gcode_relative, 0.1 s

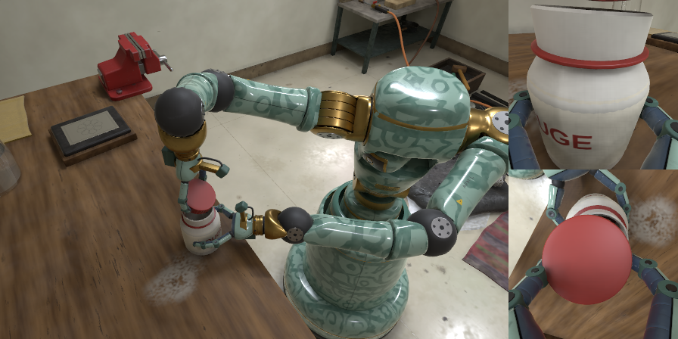R 388 -384 125, 1 -1 -100, 100 -8 1, 53, tips 0 -36 96, 0 28 97. L 389 -380 46, 17 -98 -7, -98 -17 0, 63, tips 0 33 96, 0 -40 96. Camera 738 -198 568, -69 -16 -70, -23 97 0

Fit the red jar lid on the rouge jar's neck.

T1 G91 G1 X-0.1 Y0.3 Z0.6 A0.0 B0.0 C0.0 S38.0
T2 G91 G1 X0.0 Y0.0 Z0.0 A0.0 B0.0 C0.0 S47.8
